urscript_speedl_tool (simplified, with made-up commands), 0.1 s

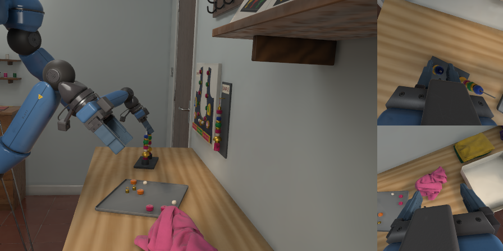R -156 199 889, 70 71 -2, -3 0 -100, 94. L -184 347 1876, 55 82 15, 25 0 -97, 35. Camera 515, 1 16 99, 100 -5 0

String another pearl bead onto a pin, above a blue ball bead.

right: speedl(in_tool([0.000, 0.000, 0.000, 0.00, 0.00, 0.00]), a=5)
right: rq_move(0)
left: speedl(in_tool([-0.097, 0.007, -0.067, 0.00, 0.00, 0.00]), a=5)
left: rq_move(160)
